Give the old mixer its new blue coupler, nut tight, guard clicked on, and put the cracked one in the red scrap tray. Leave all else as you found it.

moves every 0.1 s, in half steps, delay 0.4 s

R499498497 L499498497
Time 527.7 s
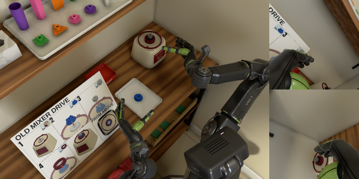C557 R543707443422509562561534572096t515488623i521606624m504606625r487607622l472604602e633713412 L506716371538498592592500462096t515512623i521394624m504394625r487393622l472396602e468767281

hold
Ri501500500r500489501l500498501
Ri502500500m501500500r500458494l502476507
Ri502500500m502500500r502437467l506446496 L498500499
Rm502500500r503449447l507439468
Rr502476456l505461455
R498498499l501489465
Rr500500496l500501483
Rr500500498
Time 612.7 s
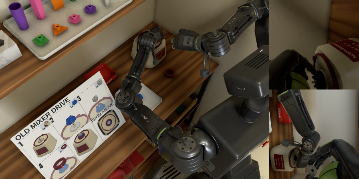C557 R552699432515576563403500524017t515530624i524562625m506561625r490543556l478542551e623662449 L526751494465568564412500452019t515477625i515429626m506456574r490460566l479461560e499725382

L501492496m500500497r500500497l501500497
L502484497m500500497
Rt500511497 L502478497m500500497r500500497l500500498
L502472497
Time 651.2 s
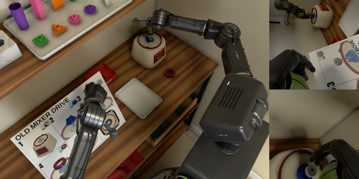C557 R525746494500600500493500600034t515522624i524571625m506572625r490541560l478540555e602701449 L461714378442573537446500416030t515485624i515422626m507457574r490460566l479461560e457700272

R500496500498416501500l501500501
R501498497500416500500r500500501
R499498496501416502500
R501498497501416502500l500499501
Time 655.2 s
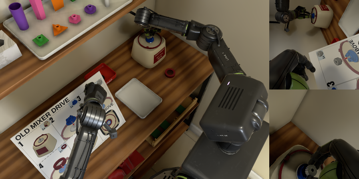C557 R525746494500600501567500574017t513531624i523562625m506562624r490541557l479540552e582701447 L461714378442573536446500416030t515485624i515422626m507457574r490460566l479461560e457700272

R502500496
Rt503511497i499494498m500495498
R502500496498498501500t501504499i500498499m500498499r501500500e502492499
R501500497498490501500t500499500i500501500m500501500e511494502
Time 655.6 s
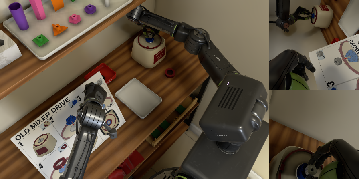C557 R525745494500600501587499550017t515531624i523563625m506562625r490542556l478541551e569701442 L461714378442573537446500416030t515485624i515422626m507457574r490460566l479461560e457700272

R501498497500458500500t499497500i500503500m500503500
R501498497500426500500t499495500i500505500m500505500
R503498498500408500500t500492500i500506500m500508500r500498504l500499504
R502496499501398502500t500494500i500505500m500508500r499499504l500499503e603500520
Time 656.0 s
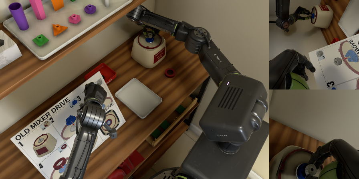C557 R525745494500600500586500551018t515530624i523564625m506562624r490543556l478542551e570701442 L461714378442573536446500416030t515485624i515422626m507457574r490460566l479461560e457700272

R502496499501394502500i500502500m500505501r499499507l501498506
R503496498503392501500m500501501r500499505l500500503
R501496497503392501500r500499505l500500503e585502498
R501496497500394500500r500500502l500500502
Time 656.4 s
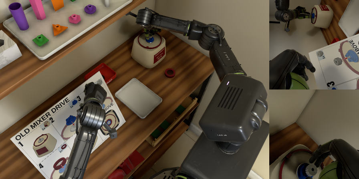C557 R525746494500600500543500590031t515524624i524570625m506569625r491541558l478541553e585701447 L461714378442573537446500416030t515485624i515422626m507457574r490460566l479461560e457700272

R502496499501402502500r500500502
R501496502501410502500
R501496502501416502500l500500501
R500496500501418502500
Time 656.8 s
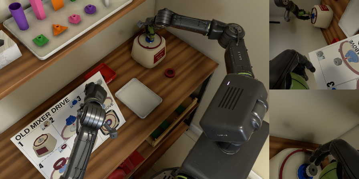C557 R525746494501600500463500593035t515522624i524571625m506572626r490540565l478540557e606701449 L461714378442573536446500416030t515485624i515422626m507457574r490460566l479461560e457700272

R500496500500418500500
R501498497500416500500l501499501
R501498497501416502500
R501498497502416499500e410494503
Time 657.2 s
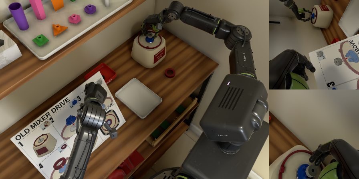C557 R525746494501600500413500549035t515522624i524571625m506572626r490540566l478540559e614703448 L461714378442573537446500416030t515485624i515422626m507457574r490460566l479461560e457700272

R499498496502442499500
R499496496501476502500
hold
hold
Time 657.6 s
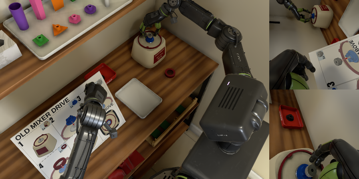C557 R525746494500600500400500495035t515522624i524571625m506572626r490540566l479539560e605706449 L461714378442573536446500416030t515485624i515422626m507457574r490460566l478461560e457700272

hold
hold
Rt500508500i500495500m500494500
R499496496502504499500t500510500
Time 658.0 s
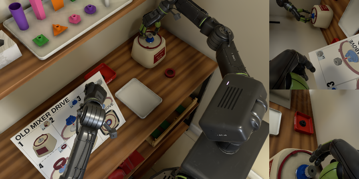C557 R525746494499600500405499469035t515522624i524571625m506572626r490540566l479539560e596705449 L461714378442573537446500416030t515485624i515422626m507457574r490460566l479461560e457700272

R499496496500506500500t500504500i500495500m500494500
R502496496500506500500t501499500i500495500m500494500
R501496497500508500500t501501500i500499500m500499500
R501498497500516500500t501507499i500498500m500498499r500500499l500500499
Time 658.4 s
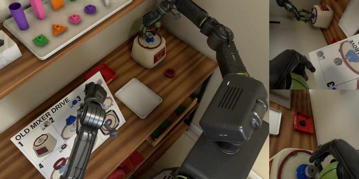C557 R525746494500600500405500470028t515526624i524569625m506569626r490540566l479539560e596705449 L461714378442573536446500416030t515485624i515422626m507457574r490460566l479461560e457700272

R501498497500544500500t501514497i499496499m500496498r500500497l500500498
R501496497500574500500t502519495i499492498m500492497l501500497
R501496494500584500500r500500497
R499494496499584503500i499491497m500493497r500500497l501500497
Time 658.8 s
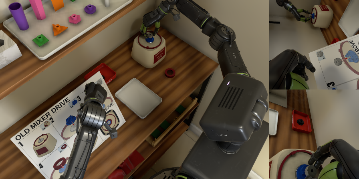C557 R525746494500600500403500476022t515527625i524564625m506564626r490540566l479539560e598705449 L461714378442573537446500416030t515485624i515422626m507457574r490460566l479461560e457700272

R497496495499582503500t503516495r500500497e528486498
R497496495498582501500r500500497l500500498
R497496495498584501500t504515496i499493498m500494498r500500497l500500498
R499496496498590501500l500500498
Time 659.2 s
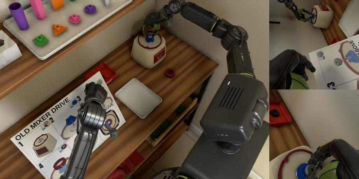C557 R525746494501600500404501529016t514531624i524564625m506562625r490540563l480539557e610705449 L461714378442573537446500416030t515485624i515422626m507457574r490460566l479461560e457700272

R499496496497600499500t504514496r500501498l500501498
R498496497499606498500t504513496m500494498r499501498
R498498497499608498500t504511497i498494498m500495498l500501499
R498498497499608498500t504510497r499501499l500501499e397492494
